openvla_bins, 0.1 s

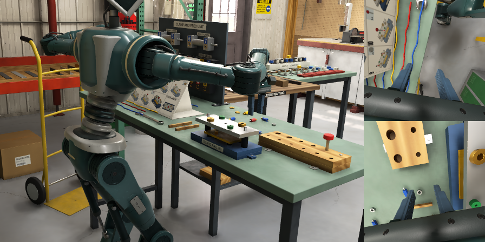R 280 -37 1551, -3 96 27, -78 15 -60, 40. L -320 -236 1944, -3 96 28, -81 14 -57, 50. Base. Camera 506, 3 -96 -28

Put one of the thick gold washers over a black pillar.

137 128 139 128 142 132 92 128 128 128 128 128 128 115 128 128 128
